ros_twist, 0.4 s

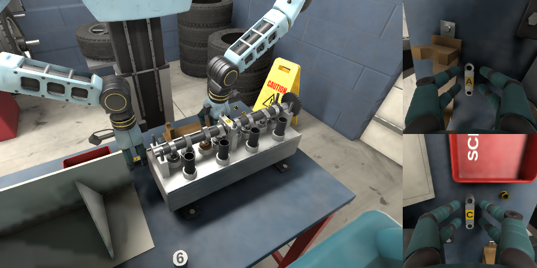R 320 -159 22, -1 0 -100, -100 -3 1, 32, tips 19 -24 131, 19 24 131, -19 24 131, -19 -24 131. L 307 111 20, -12 -3 -99, 98 18 -13, 33, tips 19 24 131, 19 -25 131, -19 -24 131, -19 24 131. Base. Camera 800 -191 509, -66 35 -66, 47 89 0

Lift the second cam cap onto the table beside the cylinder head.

right_twist: {linear: {x: 0.000, y: 0.000, z: 0.000}, angular: {x: 0.00, y: 0.00, z: 0.00}}
right_gripper: {position: 0.032}
right_thumb: {thumb_x: 0.000, thumb_y: 0.000, thumb_z: 0.000}
right_index: {index_x: 0.000, index_y: 0.000, index_z: 0.000}
right_middle: {middle_x: 0.000, middle_y: 0.000, middle_z: 0.000}
right_ring: {ring_x: 0.000, ring_y: 0.000, ring_z: 0.000}
left_twist: {linear: {x: 0.021, y: -0.007, z: 0.207}, angular: {x: 0.00, y: -0.01, z: -0.33}}
left_gripper: {position: 0.017}
left_thumb: {thumb_x: 0.000, thumb_y: -0.007, thumb_z: -0.002}
left_index: {index_x: 0.000, index_y: 0.017, index_z: -0.004}
left_middle: {middle_x: 0.000, middle_y: 0.016, middle_z: -0.004}
left_ring: {ring_x: 0.000, ring_y: -0.015, ring_z: -0.004}
cmd_vel: {linear: {x: 0.000, y: 0.000}, angular: {z: 0.000}}
